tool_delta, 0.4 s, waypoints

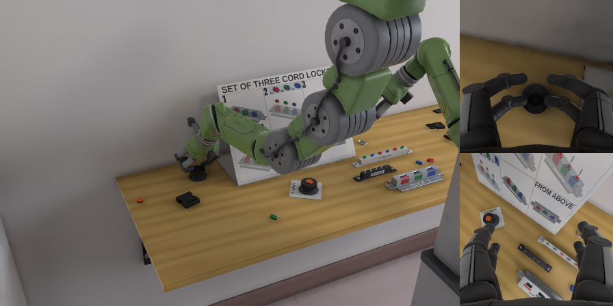R 390 612 1296, -52 81 28, 48 0 88, 126, tips 18 -74 147, 18 74 147, -18 74 147, -18 -74 147. L -121 765 1281, -32 82 47, 82 0 57, 26, tips 18 22 131, 18 -21 131, -18 -21 128, -18 20 128. Base. Camera 801, -1 50 87, 100 1 0

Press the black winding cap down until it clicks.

R501500502500500500500i500500500m500500500 L487500512500499500499t500500499i500500500m500499504r500503505 B500500500
